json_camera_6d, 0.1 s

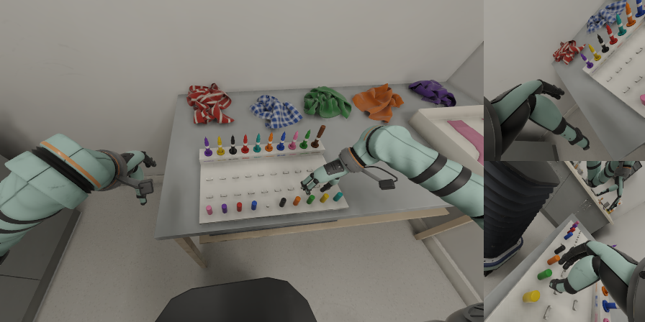R 213 83 528, -2 61 79, -100 5 -6, 30, tips 13 18 105, 20 61 105, 6 61 106. L -217 46 421, -2 62 78, 13 78 -61, 81, tips 13 10 103, 18 -89 104, 3 -90 105. Base. Camera 540, 2 -62 -79
{"right": {"position": [0.213, 0.083, 0.528], "rotation": [0.082, 0.790, -0.607, -0.996, 0.054, -0.064], "gripper": 0.030, "thumb": [0.013, 0.018, 0.105], "index": [0.020, 0.061, 0.105], "middle": [0.006, 0.061, 0.106]}, "left": {"position": [-0.217, 0.046, 0.421], "rotation": [0.992, -0.090, 0.093, 0.128, 0.779, -0.614], "gripper": 0.081, "thumb": [0.013, 0.010, 0.103], "index": [0.018, -0.089, 0.104], "middle": [0.003, -0.090, 0.105]}, "base": [0.000, 0.000, 0.000]}

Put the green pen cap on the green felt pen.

{"right": {"position": [0.211, 0.094, 0.530], "rotation": [0.085, 0.785, -0.613, -0.996, 0.055, -0.067], "gripper": 0.030, "thumb": [0.013, 0.018, 0.105], "index": [0.020, 0.061, 0.105], "middle": [0.005, 0.060, 0.106]}, "left": {"position": [-0.217, 0.045, 0.421], "rotation": [0.992, -0.089, 0.094, 0.128, 0.778, -0.615], "gripper": 0.081, "thumb": [0.013, 0.010, 0.103], "index": [0.018, -0.089, 0.104], "middle": [0.003, -0.090, 0.105]}, "base": [0.000, 0.000, 0.000]}
